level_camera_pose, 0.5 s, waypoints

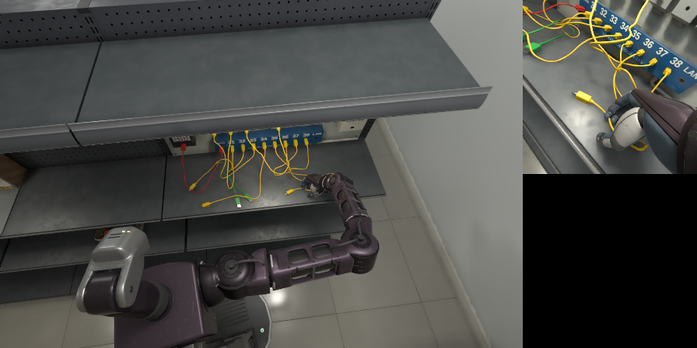R 176 934 459, -19 97 -15, -37 7 93, 25, tips 12 20 105, 17 58 105, 3 58 106, -10 58 102, -23 60 92. Base. Camera 2001, -1 87 50, 100 1 0
R544733365481597485463507593025t500500500i500500500m500500500r500500500l500500500 B500500500

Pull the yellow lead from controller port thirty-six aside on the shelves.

R545726365481597486463507593024i500501500m501498499r500501500
